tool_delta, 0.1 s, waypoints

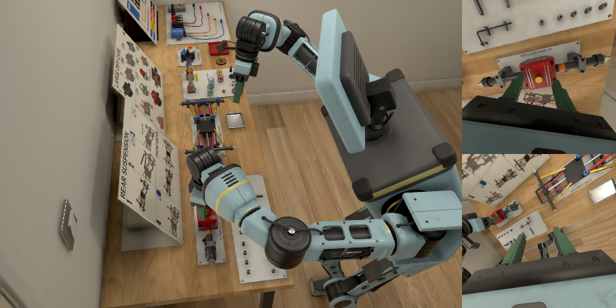R 26 842 1049, -17 96 -23, 17 26 95, 56. L -71 1036 745, 0 100 0, -31 0 -95, 56. Base. Camera 1147, 0 73 68, 100 0 0

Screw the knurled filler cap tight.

R500500500500500500500 L502500485 B500501500
